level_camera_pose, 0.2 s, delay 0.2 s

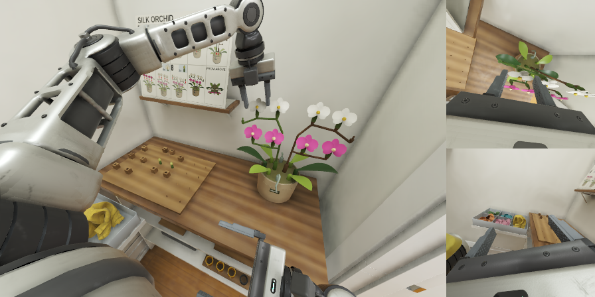R -15 342 115, -94 -2 34, 31 -42 85, 110. L 103 145 453, 28 94 20, 94 -22 -28, 53. Base. Head 33 35. Camera 521, 0 57 82, 100 0 0
R496585279406498534531458585110 L526536363528594520594478472053 B500500500 E500500

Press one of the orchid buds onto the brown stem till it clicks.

L522535356527594521594480471053
